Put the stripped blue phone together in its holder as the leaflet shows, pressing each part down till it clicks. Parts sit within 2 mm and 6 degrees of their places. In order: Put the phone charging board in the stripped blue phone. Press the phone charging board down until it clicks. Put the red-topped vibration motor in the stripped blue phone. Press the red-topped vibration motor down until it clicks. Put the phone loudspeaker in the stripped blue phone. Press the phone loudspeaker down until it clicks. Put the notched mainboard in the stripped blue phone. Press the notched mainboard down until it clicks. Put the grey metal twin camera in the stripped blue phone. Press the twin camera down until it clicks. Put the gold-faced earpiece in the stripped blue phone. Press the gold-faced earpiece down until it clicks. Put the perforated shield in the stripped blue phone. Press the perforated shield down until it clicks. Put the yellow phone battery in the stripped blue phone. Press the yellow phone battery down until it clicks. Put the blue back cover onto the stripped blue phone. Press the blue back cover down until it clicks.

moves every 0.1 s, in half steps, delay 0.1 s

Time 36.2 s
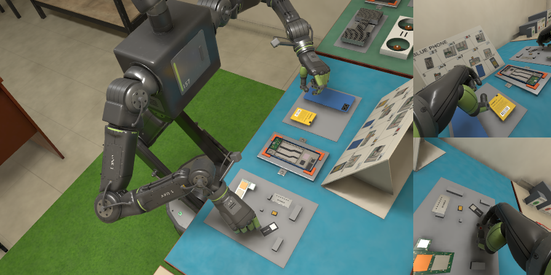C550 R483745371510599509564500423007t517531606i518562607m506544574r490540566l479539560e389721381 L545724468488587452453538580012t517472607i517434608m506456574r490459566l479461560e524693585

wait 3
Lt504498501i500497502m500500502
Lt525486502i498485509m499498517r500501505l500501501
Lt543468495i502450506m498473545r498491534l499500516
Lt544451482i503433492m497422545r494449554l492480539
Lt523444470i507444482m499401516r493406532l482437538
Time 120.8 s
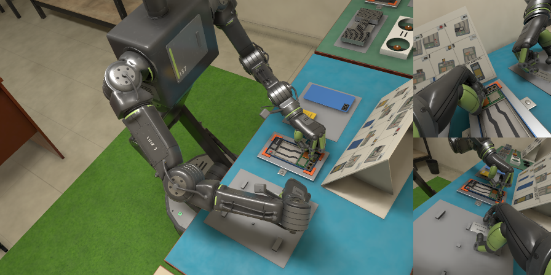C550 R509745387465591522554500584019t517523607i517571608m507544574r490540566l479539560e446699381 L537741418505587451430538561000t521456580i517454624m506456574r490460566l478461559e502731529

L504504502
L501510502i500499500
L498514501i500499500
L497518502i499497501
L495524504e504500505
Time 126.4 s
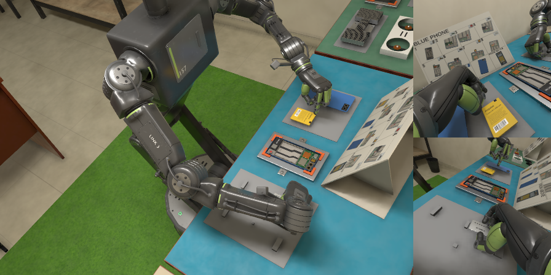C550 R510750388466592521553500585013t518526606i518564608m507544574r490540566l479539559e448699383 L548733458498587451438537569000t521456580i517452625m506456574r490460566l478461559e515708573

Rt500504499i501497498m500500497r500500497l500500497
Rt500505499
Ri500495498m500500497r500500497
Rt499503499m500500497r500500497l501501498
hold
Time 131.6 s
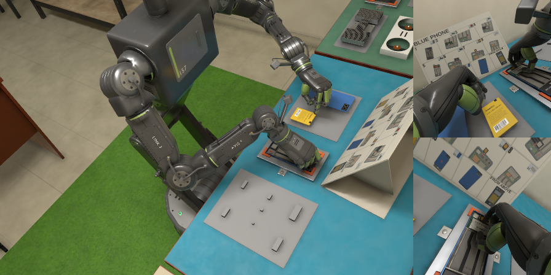C550 R532746421508599512582500442012t518528607i517564609m507543568r490542560l479540554e438723404 L548733459498587451438537569000t521456580i517452625m506456574r490460566l478461559e515708573

hold
Rt500501499i500498499
Rt499500500i500499500
Rt500498500i500502500
Rt500496500i500504500
Rt500497500
hold
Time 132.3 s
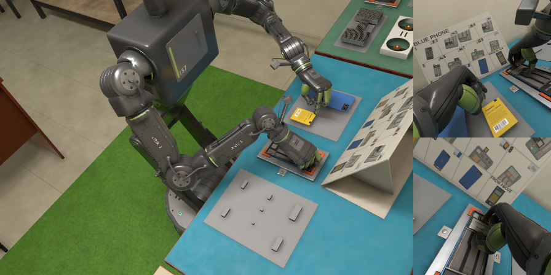C550 R532746421508599512582500442014t517526607i517566608m507543568r490542560l479540554e438723404 L548733459498587451438537569000t521456580i517452625m506456574r490460566l478461559e515708573

Ri500502500m500500501l500500501
hold
Ri499501500
hold
R499498498
R499494498
R496486498t500501500m500500501r500499501 L495500494
R492476496i500499500m500500503r500500502l500499502 L492500481500498500500
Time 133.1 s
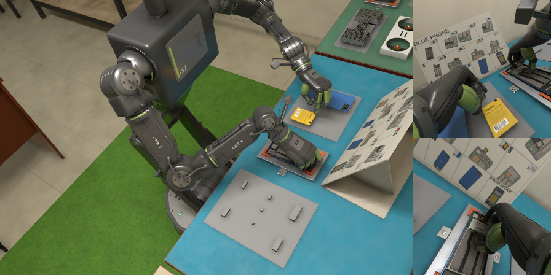C550 R532745420508599512582500442017t517524607i517569608m507543569r490542560l478540555e438723404 L548733459498587451438537569000t521456580i517452625m506456574r490460566l478461559e515708573

R478466484500496493500t500501499m500500504r500500502l501499503 L483498463500496500500
R459458468498492487500i500499499m500500504r500500502 L475496441500494500500
R441454452499488481500r500500502l500500502 L470500428500492500500
R428452438498486477500r500500502l500500502 L468506422500490500500
R418456431499484474500 L468512422499490498500
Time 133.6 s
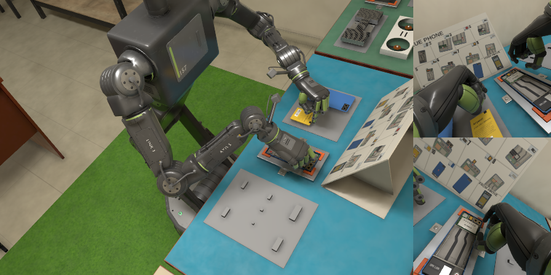C550 R525735414516598512584493447016t517525606i517568608m507543573r490541563l479539558e429722397 L544733447500587451435537566000t521456580i517452625m506456574r490460566l478461559e512719560

R414462429499482471500r500499501e357460438 L471516425499492498500
R415470430499482471500r500499501e349442444 L477518440502494499500
R419478432500484473500e351426457 L482514458502494499500
R432486443500486476500e375422469 L489510478
R452492461500490483500r500500501e416434479 L495506494
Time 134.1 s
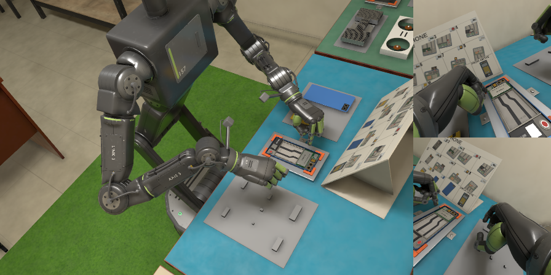C550 R504726395538591515587470460016t517525606i517568607m507543574r490540565l479539560e391710383 L538737429504587451430537561000t521456580i517452625m506456574r490460566l478461559e504729539

R475498479500494490500e453456487
R493500493
hold
hold
hold
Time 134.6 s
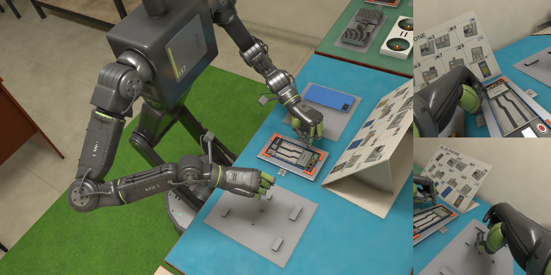C550 R497724389546587518586463464016t517525606i517568607m507543574r490540566l479539560e379700380 L537737428504587451430537561000t521456580i517452625m506456574r490460566l478461559e504730538

hold
hold
R501500504 L501500504
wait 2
L500502503
R500502503
L498502501
L494504495
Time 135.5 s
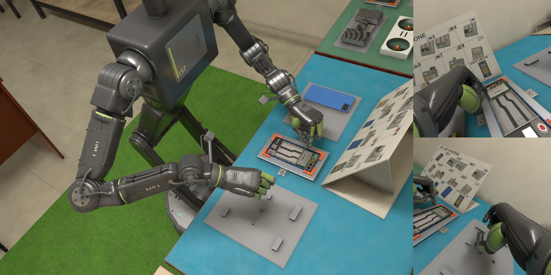C550 R497724389545587518586463464016t517525606i517568607m507543574r490540566l479539560e379701380 L537737428504587451430537561000t521456580i517452625m506456574r490460566l478461559e504730538

L488508487
L481510477498500501500
L477514472
L480516480
L486516488
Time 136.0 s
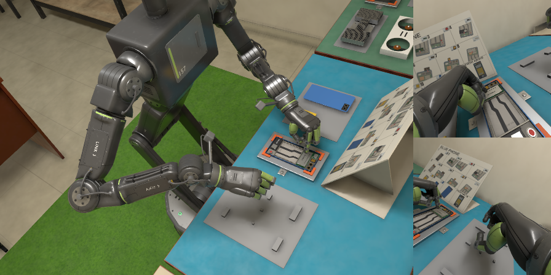C550 R497724389545587518586463464016t517525606i517568607m507543574r490540566l479539560e379701380 L534739423504587451430537561000t521456580i517452625m506456574r490460566l478461559e501731534

L492518496
L497522502
L498524504
L498532504
R501502502 L498538504
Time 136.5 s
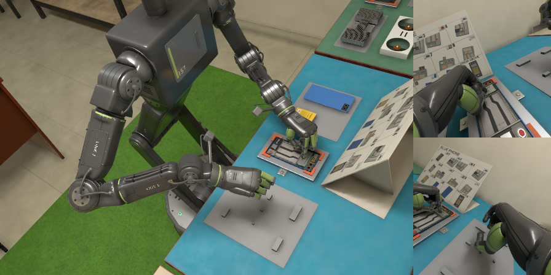C550 R497724389546587518586463464016t517525606i517568607m507543574r490540566l479539560e379701380 L532742421504586449430539560000t521456580i517452625m506456574r490460566l478461559e498732533

L500540503
L500540503
Li500502499
hold
hold
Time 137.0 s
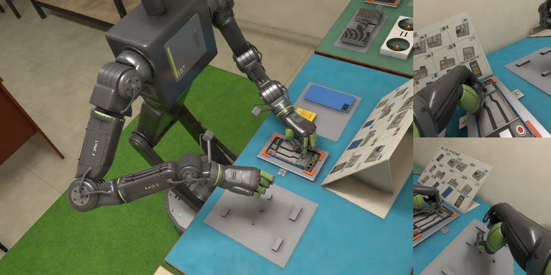C550 R497724389546587517585462464016t517525606i517568607m507543574r490540566l479539560e379701380 L531742422505585448431541559000t521456580i517450625m506456574r490460566l478461559e497733534

Li500506498
L501538502
L503532500i501506498
L503522500i500504499
L504508502
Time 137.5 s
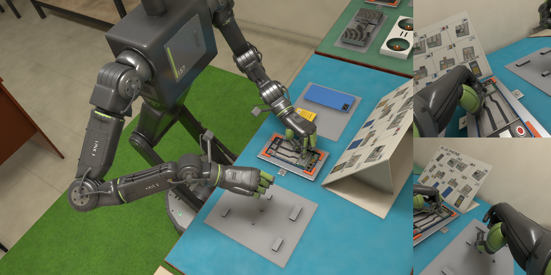C550 R497724389546587518585462464016t517525606i517568607m507543574r490540566l479539560e379701380 L531742422505585448430540560000t521456580i517451625m506456574r490460566l478461559e497732533

L507492507e522494499
L517482520
L523478532
L523484535i500499500
L518490529
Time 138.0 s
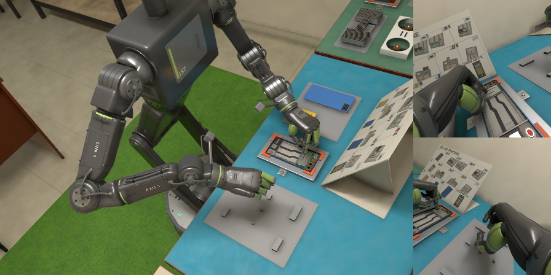C550 R497724389545587518586463464016t517525606i517568607m507543574r490540566l479539560e379701380 L535739425504587451430537561000t521456580i518455624m506456574r490460566l478461559e502731536

L509496516
Li499496502
hold
L500500503i500498501
L501500504i500499500
